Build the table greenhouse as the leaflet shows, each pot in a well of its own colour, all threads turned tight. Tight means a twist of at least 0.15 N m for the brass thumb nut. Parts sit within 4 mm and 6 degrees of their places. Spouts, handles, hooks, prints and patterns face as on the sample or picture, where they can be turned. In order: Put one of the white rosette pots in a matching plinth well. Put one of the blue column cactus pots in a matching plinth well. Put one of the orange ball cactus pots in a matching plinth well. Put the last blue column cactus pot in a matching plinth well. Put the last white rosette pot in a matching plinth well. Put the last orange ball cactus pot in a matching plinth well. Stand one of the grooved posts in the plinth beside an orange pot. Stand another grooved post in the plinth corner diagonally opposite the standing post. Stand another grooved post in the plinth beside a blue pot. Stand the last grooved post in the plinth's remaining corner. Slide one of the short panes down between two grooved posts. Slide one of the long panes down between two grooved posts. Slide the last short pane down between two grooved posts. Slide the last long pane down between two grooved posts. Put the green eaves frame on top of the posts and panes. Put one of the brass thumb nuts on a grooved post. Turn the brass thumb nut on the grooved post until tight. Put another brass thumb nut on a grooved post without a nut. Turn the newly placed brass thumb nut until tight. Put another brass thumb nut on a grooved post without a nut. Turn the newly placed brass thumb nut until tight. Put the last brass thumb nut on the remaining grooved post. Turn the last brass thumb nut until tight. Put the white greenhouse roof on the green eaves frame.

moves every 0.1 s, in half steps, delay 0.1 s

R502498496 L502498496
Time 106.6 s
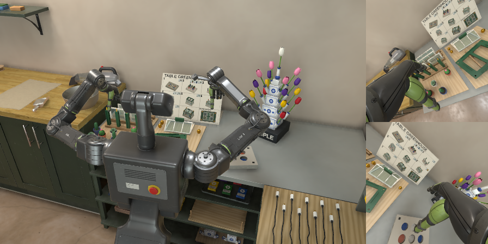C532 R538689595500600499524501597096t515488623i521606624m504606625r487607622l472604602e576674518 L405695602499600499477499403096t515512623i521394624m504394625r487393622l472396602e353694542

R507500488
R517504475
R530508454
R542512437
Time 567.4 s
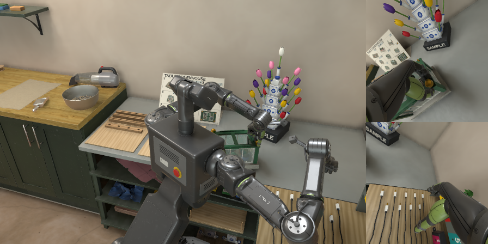C532 R629705472499600500574501567096t515488623i521606624m504606625r487607622l472604602e582685392 L591728560500600500509500400028t516475625i524432625m506432625r490460566l478461559e533671581

L496500498500488500500
L496498500
hold
L497498501500502500500t499494499i500504500m500505500
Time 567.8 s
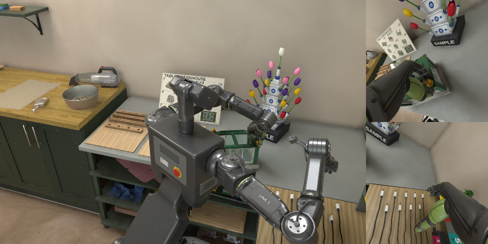C532 R628705472499600500574501567096t515488623i521606624m504606625r487607622l472604602e582685392 L591728559500600500515500401028t516475625i524432625m506432625r490460566l478461559e534672580

L498498499500508500500
L496498498500528500500t500495500i500504500m500505500
L496498498500564500500t500498500i500501500m500501500
L496498500500590500500t500497499m500501499r500500498l501500499e458480554
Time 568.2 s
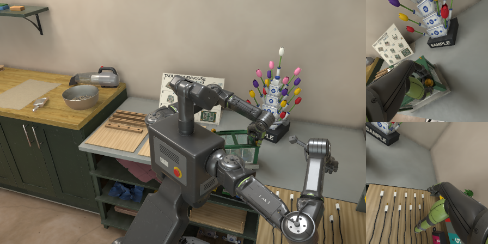C532 R629705471499600500574501567096t515488623i521606624m504606625r487607622l472604602e582685392 L591728559500600500491500400019t515470624i524435625m506436625r490460566l478461559e531670584

L496498500500598500500t500496499i500503499m500502499r500500497l501500497
L496498498501598498500
L498498499501600498500r500500497l500500498e438500563
L499498497500600500500l500499498
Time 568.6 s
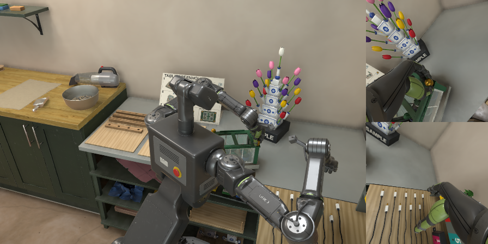C532 R628705472499600500574501567096t515488623i521606624m504606625r487607622l472604602e582685392 L590729559500600501426500433018t516469624i524435625m506437625r490460563l479461556e519668598

L499498497500598500500r500499498
L498498499500598500500t498497499e443524547
L496498500500592500500e453516534
L498496499498580499500e470508520
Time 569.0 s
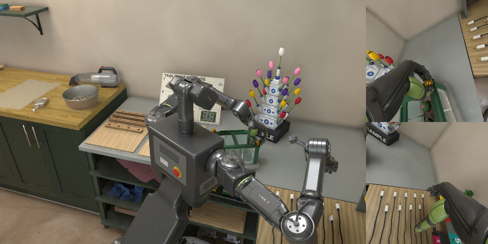C532 R628705472499600500574501567096t515488623i521606624m504606625r487607622l472604602e582685392 L590729559499600501400499498017t516468624i524436625m506437625r490459561l479460555e507672607

L499496497499548497500
hold
hold
L498498499500500500500
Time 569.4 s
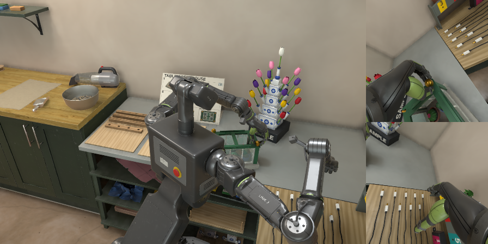C532 R629705472499600500574501567096t515488623i521606624m504606625r487607622l472604602e581685392 L591729559500600500402500519018t516470624i524437625m506437625r490459561l479460555e505673609

Lt498492498m500503499
L497498501t499482494i499506498m500507497r500500499
L497498501500502500500t501472489i498511497m500512495r500499498l500500499
Lt502468486i498514496m499515493r500499497l500499498
L499498502500508500500t502471488i498512496
L499498502500526500500t502467485i498514495m499516493r500499497l500499498
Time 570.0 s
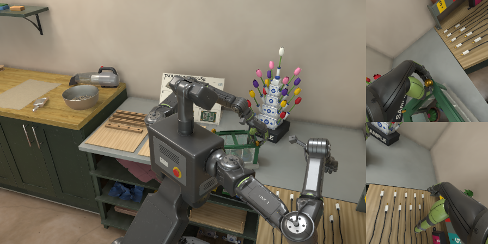C532 R628705472499600500574501567096t515488623i521606624m504606625r487607622l472604602e582685392 L590729559500600500402500520015t516468624i524438625m505438625r490458559l478459553e505673609

L499498502500538500500t503464482i497516494m500517492l500500498
L499498502500528500500t502462480i497517493m501518491
Lt501464482i497516494m501516492
Lt499466483i498515494m500515493
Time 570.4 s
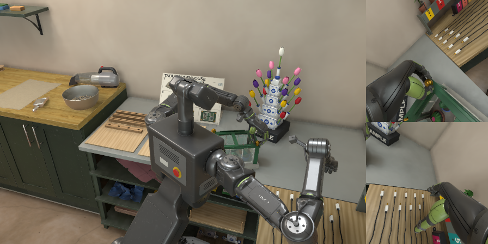C532 R628705472499600500574501567096t515488623i521606624m504606625r487607622l472604602e582685392 L591729559500600500408500538014t518467624i523438625m505439624r490457557l478459551e504676610

Lt498468485i498514495m498514494
L497498501500504500500t497471488i499512496m499512495
L497498501500516500500t497473489i498511496m500511495
L499498502500526500500t497475490i498510497e502512501
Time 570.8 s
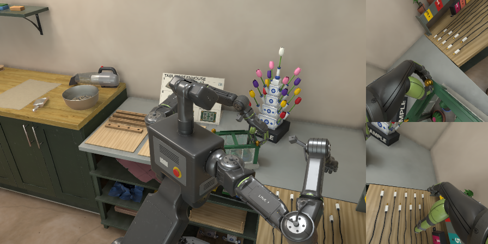C532 R628705472499600500574501567096t515488623i521606624m504606625r487607622l472604602e582685392 L590729559500600500409500541015t517467624i524438625m506438625r490457556l478459551e504677610

L497498501500520500500t496476491i498509497m500510496
L497498501t496477491i499509497
hold
hold
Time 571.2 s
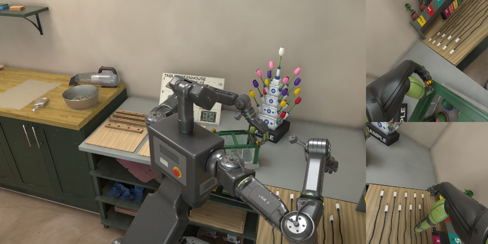C532 R629705472499600500574501567096t515488623i521606624m504606625r487607622l472604602e582685392 L591729559500600500414500551015t517468624i524438625m506438625r490457556l478459551e505678610

L499500502500516500500t496474489i498511496m500512495
L499500502500530500500t496473488m500512494
L499500502500524500500
Lt496471488i499512496m499513494
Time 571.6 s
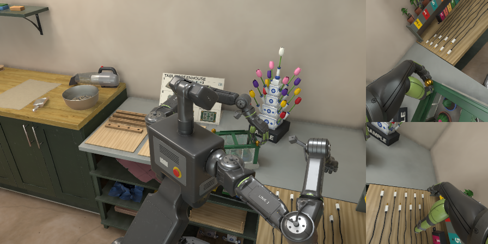C532 R628705471499600500574501567096t515488623i521606624m504606625r487607622l472604602e582685392 L591729559500600500421500561015t517468624i523438625m507438625r490457556l478459551e506681610

Lt496470487i498513496
Lt496469485i498513495m499514493
L500500500500502500500t496470487m500513494
L499500502500516500500t495471487
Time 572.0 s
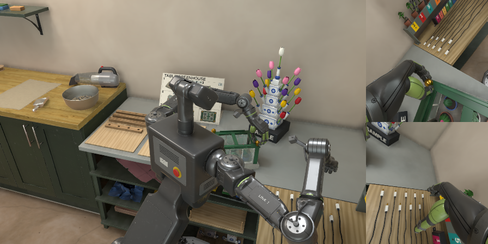C532 R628705471499600500574501567096t515488623i521606624m504606625r487607622l472604602e582685392 L591729559500600500422500563015t517467624i523438625m506438624r490457556l478459551e506681610

L499500502500528500500
L500500500500522500500
hold
hold
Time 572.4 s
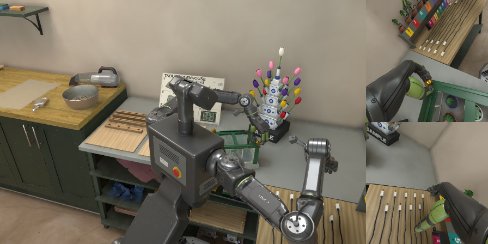C532 R628705472499600500574501567096t515488623i521606624m504606625r487607622l472604602e582685392 L591729559500600500431500573015t517468624i524438625m506438624r490457556l478459551e507684609

L499500502501516498500t494471487i498512496e509500495
L499500502501530498500
L500500500500522500500
hold
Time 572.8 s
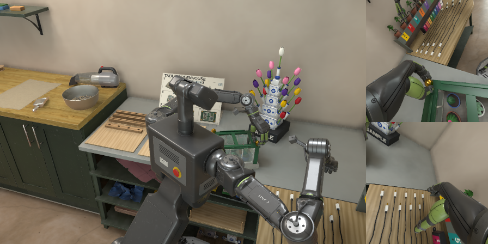C532 R628705471499600500574501567096t515488623i521606624m504606625r487607622l472604602e581685392 L591729559500600500441500581015t517468624i523438625m506438624r490457556l478459551e509684608

hold
L500500500500518500500
L500500500500530500500
L500500500500524500500t493471487i499512496
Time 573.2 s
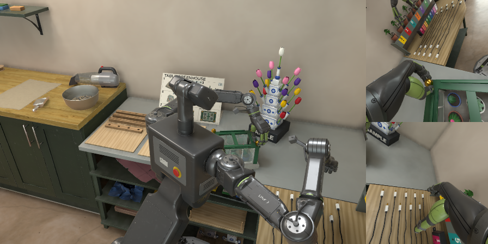C532 R628705472499600500574501567096t515488623i521606624m504606625r487607622l472604602e581685392 L591729559500600499451500587015t518468624i523437625m506438624r490457556l478459551e511686606

hold
hold
hold
L498500499502516501500t492472487m499512495
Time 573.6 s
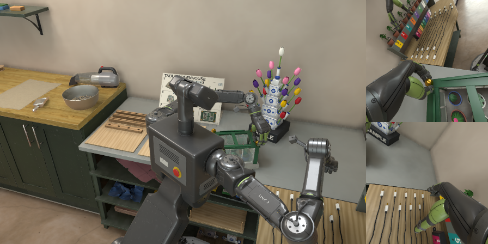C532 R628705472499600500574501567096t515488623i521606624m504606625r487607622l472604602e581685392 L591729560500600499454500589015t517468624i524437625m506438624r490457556l478459551e512686606

L498500499503530499500
L498500499500524500500
Lt501475490m500510496
Lt501476490m500509496
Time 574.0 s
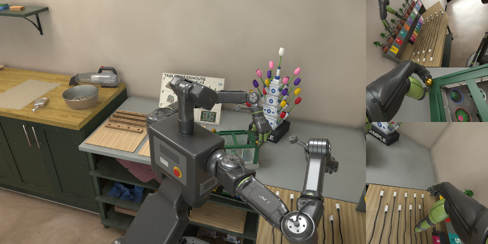C532 R629705472499600500574501567096t515488623i521606624m504606625r487607622l472604602e581685392 L592729560500600500467500594011t508465622i525437625m506440624r490457556l478459551e515687604

Lt508482494i497515495m500510496
L494496499t510488497i498511497m500507498r499499499
L498486499t510493499i498508498m500504499
L502476501t510495500i499506499m500502499
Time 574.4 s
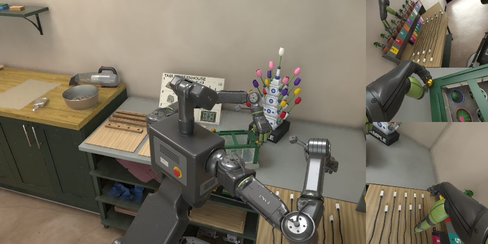C532 R629705472499600500574501567096t515488623i521606624m504606625r487607622l472604602e581685392 L592728559500600500467500594006t506461622i525438625m506443624r490457556l478459551e516687603

L502466501t509497500i499505499m499500500l500499500
L498464499t507499501i499505499
L496478498t505499500m500499501l501500500e503482497
Lt502501501m500499501r500501502l501501501
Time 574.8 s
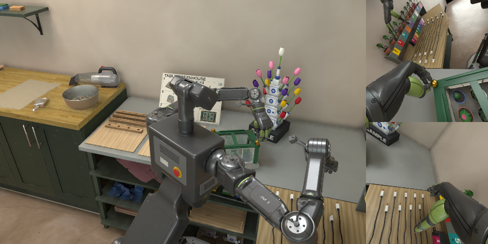C532 R628705472499600500574501567096t515488623i521606624m504606625r487607622l472604602e581685392 L592723559500600500467500595002t514460622i524442624m506443624r489457556l478458551e516685603

L497498501t500502502i500502501m501501501r501503510l501503509
Lt500502501i500499500m500499500l501503508
Lt500508501i500495500m500495500r500501504l500501504
L497496501t500514500i500488500m500487500r500500502l500500502
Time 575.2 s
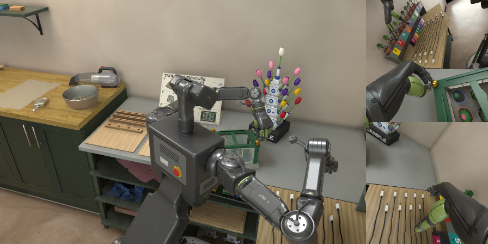C532 R629705472499600500574501567096t515488623i521606624m504606625r487607622l472604602e581684392 L592723559500600500467500594007t515463624i523441625m506442625r490460565l479461559e516684603

L497494501i500489501m500489501
L492492499t500508500
L484494497
L486496498
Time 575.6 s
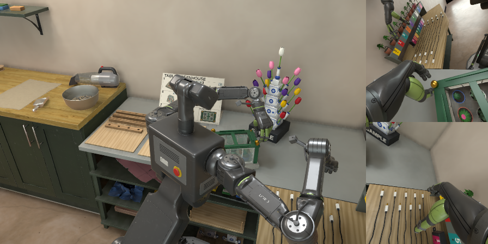C532 R629705472499600500574501567096t515488623i521606624m504606625r487607622l472604602e581684392 L592722559500600500467500594030t515475624i524431626m506431625r490460566l478461560e516683603

hold
L496500500
L497502501
L497502501
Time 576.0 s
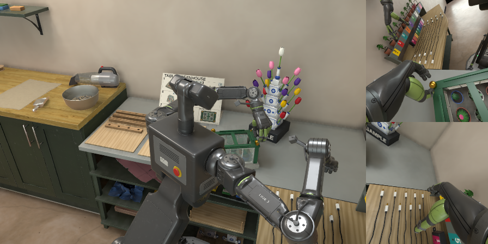C532 R629705472499600500574501567096t515488623i521606624m504606625r487607622l472604602e581684392 L591722559500600500467500594030t515476624i524431626m506431625r490460566l478461560e515683604

L497502501
L498504499
L498506499
hold
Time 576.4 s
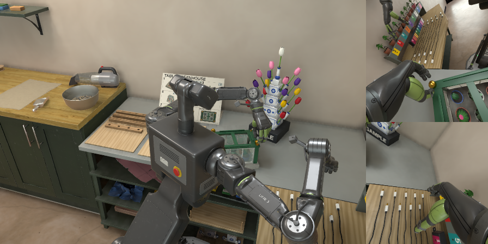C532 R629705472499600500574501567096t515488623i521606624m504606625r487607622l472604602e581684392 L591723559500600500467500594030t515476624i524431626m506431625r490460566l478461560e515684604

L496500500
hold
L497498501
hold
L498506499
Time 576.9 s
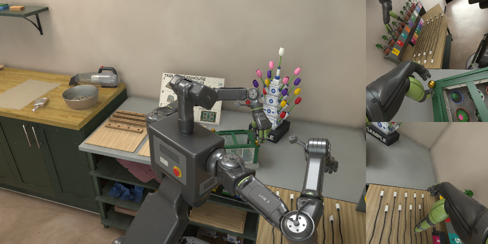C532 R629705472499600500574501567096t515488623i521606624m504606625r487607622l472604602e581684392 L591723559500600500467500594030t515476624i524431626m506431625r490460566l478461560e515684604

L498514499
L497518501
L497518501
L497512501
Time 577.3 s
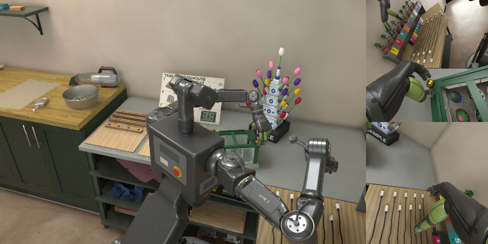C532 R629705472499600500574501567096t515488623i521606624m504606625r487607622l472604602e581684392 L591727559500600500467500594030t515476624i524431626m506431625r490460566l478461560e515686604

hold
hold
L496496500t500496500i500504500m500504500
L493496501t500495500i500506500m500505500
Lt500495500i500506500m500505500
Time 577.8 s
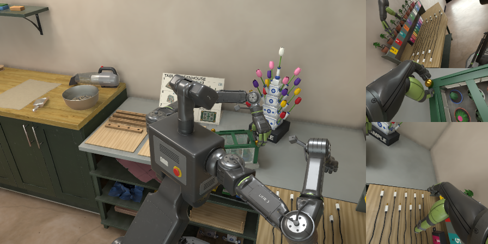C532 R629705472499600500574501567096t515488623i521606624m504606625r487607622l472604602e581684392 L590728559500600500467500594027t515474624i524433626m506433626r490460566l478461560e515687604

Lt500496500i500506500m500505500
Lt500496500m500501499
Lt500499500i500501499m500500499
Lt501485495i499509497m500509496r500500499l501500499
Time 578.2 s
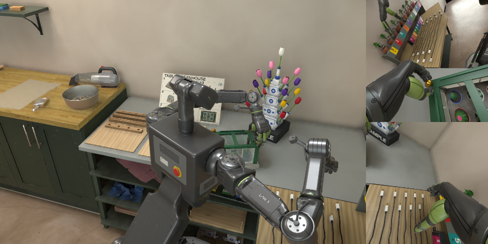C532 R629705471499600500574501567096t515488623i521606624m504606625r487607622l472604602e581684392 L590728559500600500467500594019t515470624i524438626m506435626r490460566l478461560e514687604

Lt503471488i497516494m499516493r500500497l501500497
Lt503471488i497516494m499516493
Li497515494m499516493r500500497l501500497
L498498499t505467485i497518493m500519492r500500497l501500497
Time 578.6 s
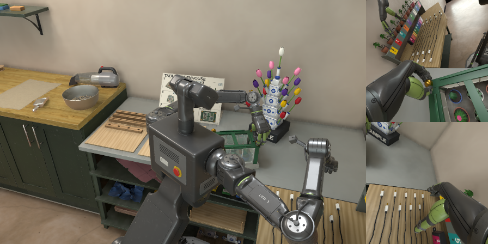C532 R628705472499600500574501567096t515488623i521606624m504606625r487607622l472604602e581684392 L590728559500600500467500595015t514468624i523439625m505437625r490460563l479461557e514687604

L497502501t506464482i497519492m500520491
L497506501t506465482m500519491r500500497l500500498
L497510501t505468485i497517494m500517492l500500498
L497512501t505472487i497515494m501516493r500499497l500499498
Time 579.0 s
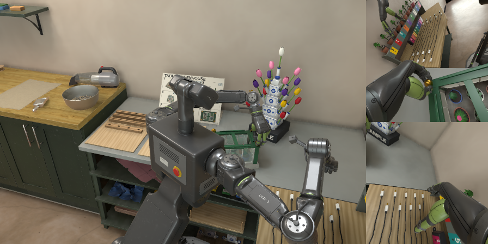C532 R628705472499600500574501567096t515488623i521606624m504606625r487607622l472604602e581684392 L590728559500600500467500595014t514467623i524440625m505438625r491460559l479461554e514688604

L497514501t504474489i497514495m501515494l500499498
Lt504476491i497512496m500513495
Lt504477492i498511496m500512495r499499499l500499499
Lt504478492
L497512503t504479492i498511496m500511495r499499499l500499499
L497504503t503478492r500499499l500499499
L497498501t504475490i497512495m500513495
